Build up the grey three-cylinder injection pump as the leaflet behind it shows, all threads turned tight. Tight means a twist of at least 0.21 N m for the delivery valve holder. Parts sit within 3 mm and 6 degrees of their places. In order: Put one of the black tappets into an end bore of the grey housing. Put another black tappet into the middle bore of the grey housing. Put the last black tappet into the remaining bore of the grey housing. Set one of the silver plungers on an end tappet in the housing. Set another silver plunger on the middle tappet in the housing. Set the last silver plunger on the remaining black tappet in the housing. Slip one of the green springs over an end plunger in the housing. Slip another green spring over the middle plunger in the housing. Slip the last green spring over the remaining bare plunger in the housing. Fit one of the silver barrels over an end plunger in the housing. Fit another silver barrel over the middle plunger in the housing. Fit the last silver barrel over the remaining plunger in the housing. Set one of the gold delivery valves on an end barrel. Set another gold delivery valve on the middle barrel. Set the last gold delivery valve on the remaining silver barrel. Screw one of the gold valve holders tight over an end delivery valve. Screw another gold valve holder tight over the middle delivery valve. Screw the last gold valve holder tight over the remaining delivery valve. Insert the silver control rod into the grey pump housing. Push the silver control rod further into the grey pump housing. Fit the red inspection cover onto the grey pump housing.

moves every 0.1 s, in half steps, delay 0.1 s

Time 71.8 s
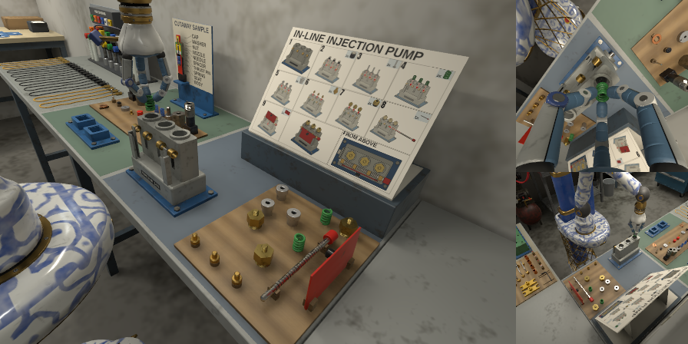C533 R442559410500600500550500586017t500484646i515508646m486508646e418461341

R500536500
R501522498
hold
R500500500
hold
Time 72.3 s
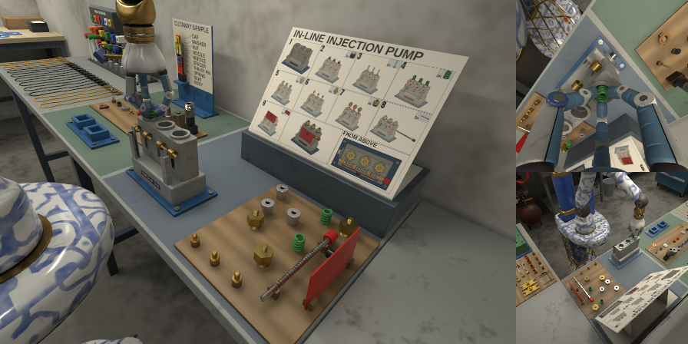C533 R443566410500600500550500586017t500484646i515508646m486508646e419462344

Ri491494495m510495495
hold
Rt500503499i495497498m505498498
Rt500501500i499500500m499500500
Rt500499500i500501500
Rt500499500i501501500m499501500
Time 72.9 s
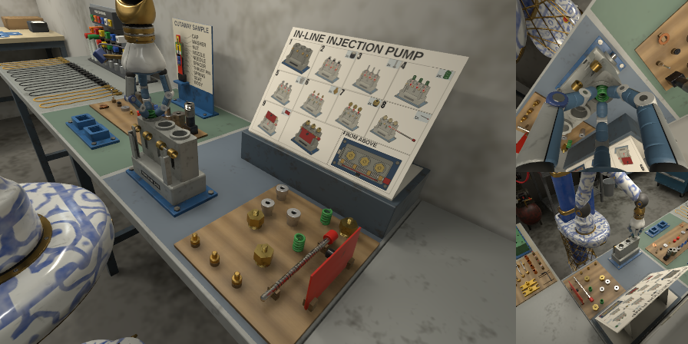C533 R443566410500600500550500586019t500483646i516508646m485509646e419462344

Rt500498500i502501500m499501500
Rt500497500i502501500m498501500
Rm497501500
Rt500498500i502501500m497501500
Rt500498500m498501500
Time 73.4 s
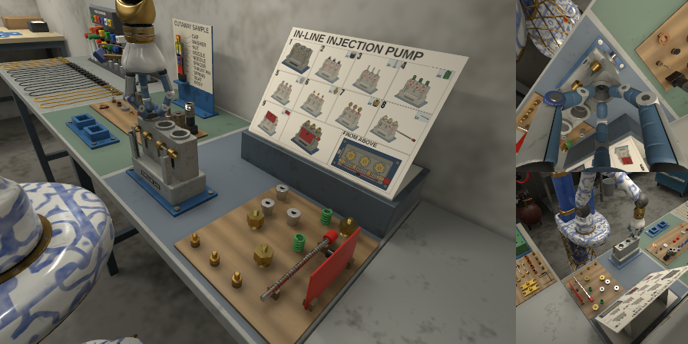C533 R443566410500600500550500586025t500479646i518510646m483510646e419462344

Rm499501500
Ri501501500
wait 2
R520488483500498500500t500498500i502501500m498501500
R544478468500496500500
R564484451500496500500
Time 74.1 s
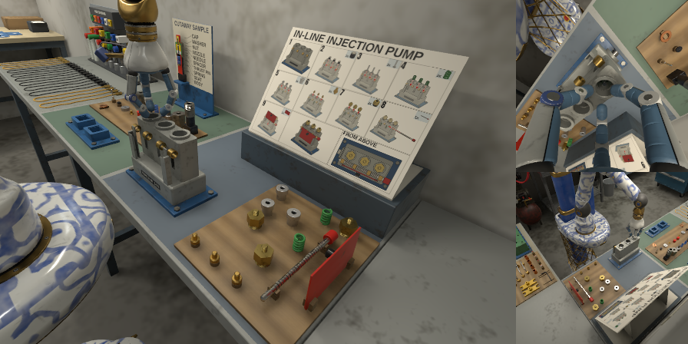C533 R446564408500600500550500587031t500477646i520512647m480511646e419461343

R575496442498496499500
R582500438498494499500
R582498438500494500500
R583498436500494500500
R580500437498496499500
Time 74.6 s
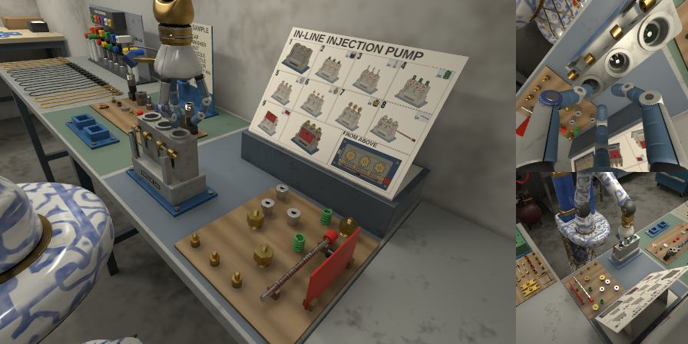C533 R467563392499600501545500589033t500476646i521512647m479512646e422460337

R582500438499496497500
R582500438499494497500
R582506438498494499500
R582514438498494499500
R579522441501494498500e539512516
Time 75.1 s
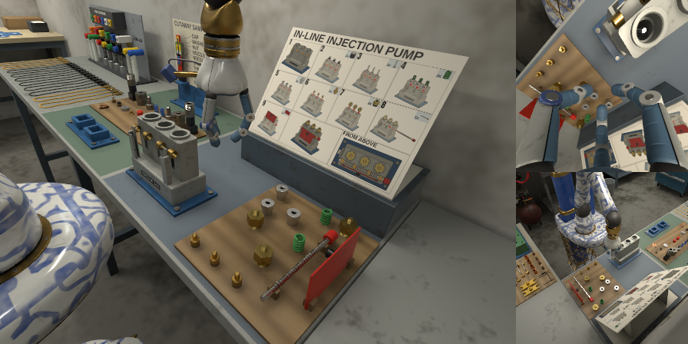C533 R490564375499600500540500592033t500476646i521512647m479512646e429461336

R575532442501494498500
R572546445499494497500
R569554448498496499500
R565560451498496499500
R564564451501494498500
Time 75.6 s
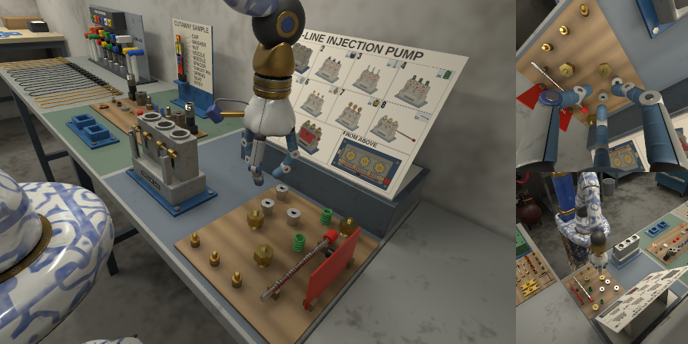C533 R510576360499600500535500593033t500476646i521512647m479512646e443467341

R562564454501494498500
R560562456501494498500
R549550463
R536534473499498497500
R519518487
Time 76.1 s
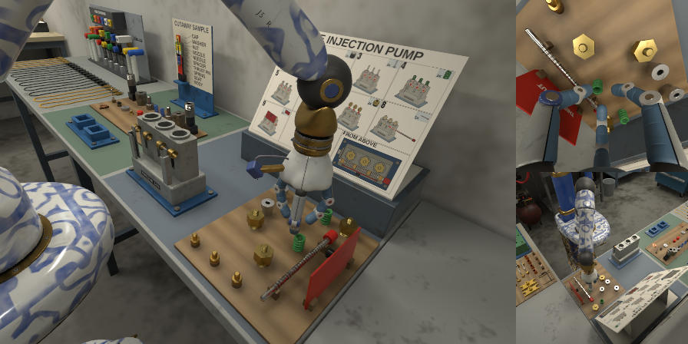C533 R526592348499600500531500595033t500476646i521512647m479512646e461478341

R508508496
hold
hold
hold
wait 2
R500512500
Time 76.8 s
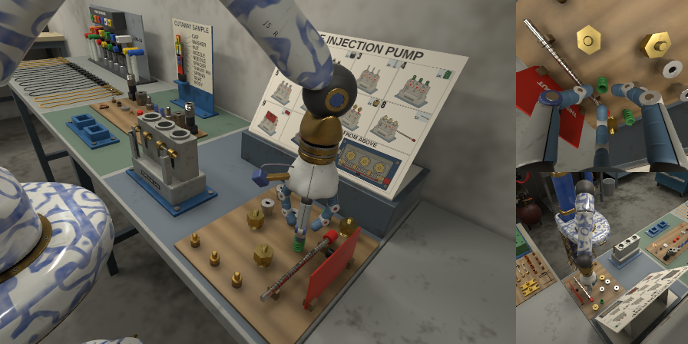C533 R528593347500600500531500595033t500476646i521512647m479512646e464480341

R500524500
R500528500
R498522499
R498512499
R500504500
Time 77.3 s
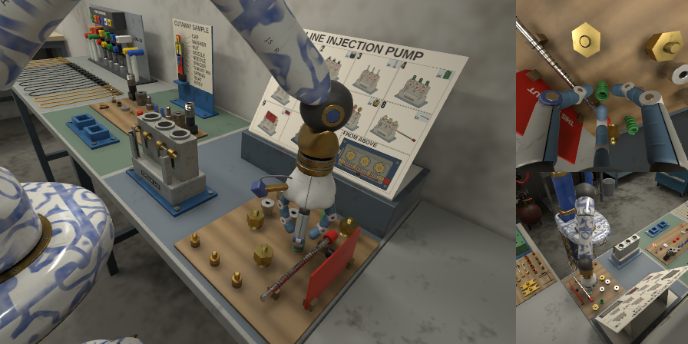C533 R528599347500600500531500595033t500476646i521512647m479512646e466482342

hold
Rt500502500i498499500m502499500
Rt500504500i496498500m504498500
Rt500504500i496498500
Rt500504500i496498500m504498500
Rt500504500i496497500m504498500
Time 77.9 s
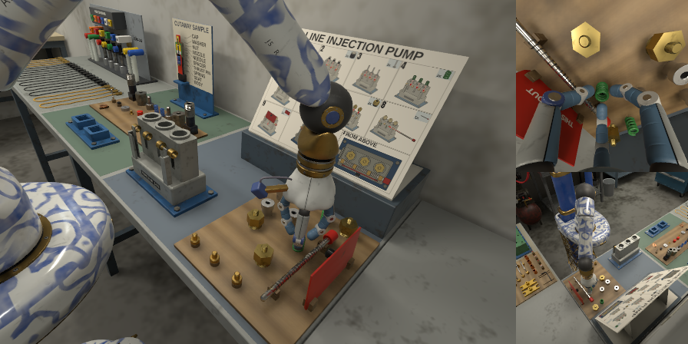C533 R528599347500600500531500595026t500479646i518511647m482510646e466482342

Rt500504500i496497500m504498500
Rt500502500i497498499m503498499
Rt500504498i493496497m506496497
Rt500507496i490494494m510494494
Rt500508496i490494494
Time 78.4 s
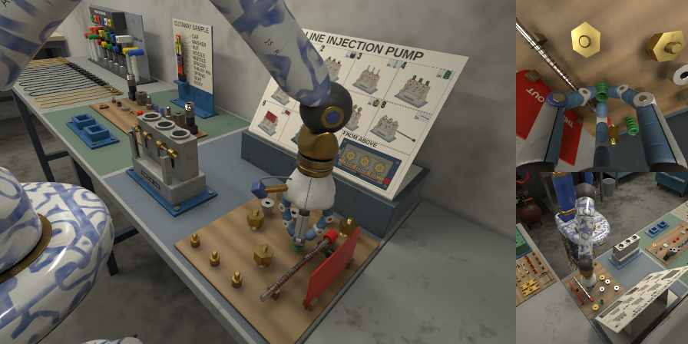C533 R528599347500600500531500595019t500483646i515508647m485508646e466482342

Rt500507497
Ri491495495
hold
hold
R492464506
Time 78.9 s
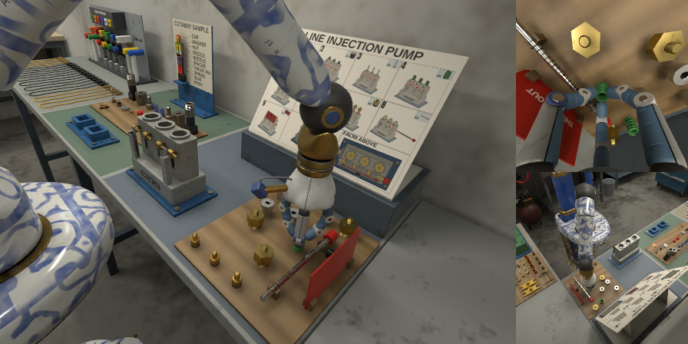C533 R528599347500600500531500595017t500483646i514508646m486508646e466482342

R481430513
R463418524
R449420536
R443418543
R441420542
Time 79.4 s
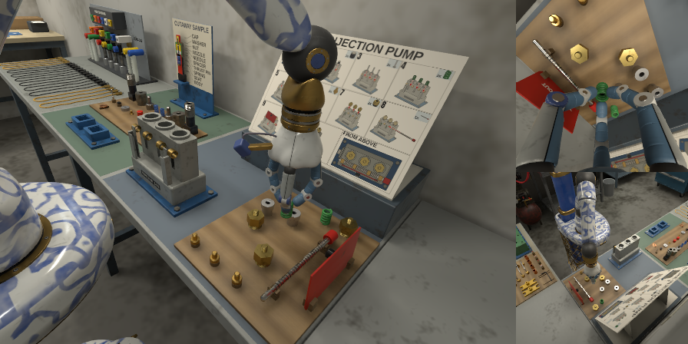C533 R519581353501600500531500595017t500483646i514508646m486508646e454473341

R439422542
R438426546
R432436550
R426448555
R419464559
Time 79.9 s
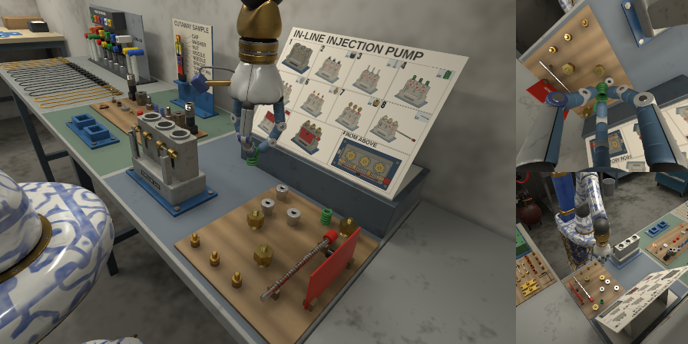C533 R501561366501600500531500595017t500483646i514508646m486508646e435463336

R416480562
R413490563502500501500
R413498563
R413500565
R415500566
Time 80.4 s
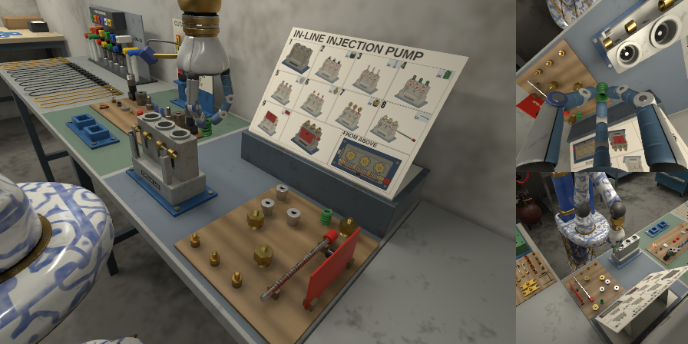C533 R477557383501600500531500595017t500483646i514508646m486508646e423459332

R413500563
R416498560
R432500550i492494495m508496496
R453500538
R475500519
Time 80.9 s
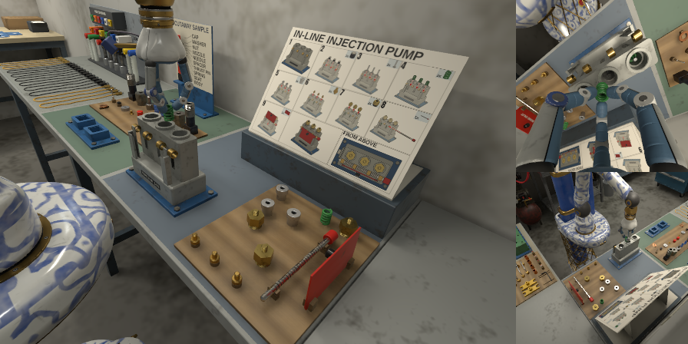C533 R455557398501600500531500595017t500483646i515508646m486508646e419459334

R489500507
hold
hold
hold
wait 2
R501516498
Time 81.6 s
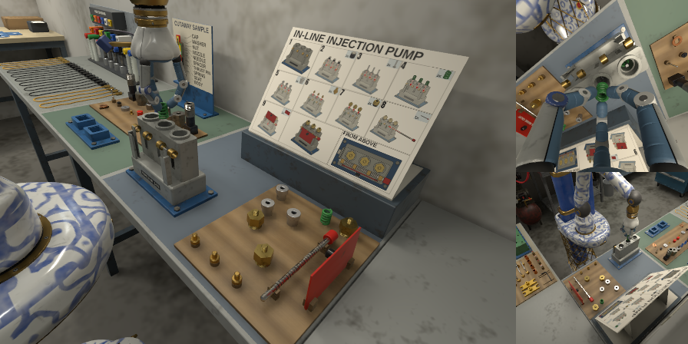C533 R453557400500600500531500595017t500483646i515508646m486508646e418459334

R503534499
R502540501
R500536500t500508496i491495496
R500520500
hold
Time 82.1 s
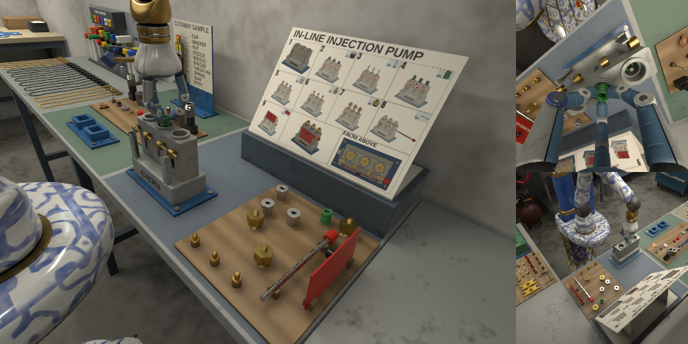C533 R453565400500600500531500595017t500483646i515508646m486508646e420460338

hold
hold
R498500499
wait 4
Rt500504499i495497498m504497499
Rt500499500i499500500m501500500
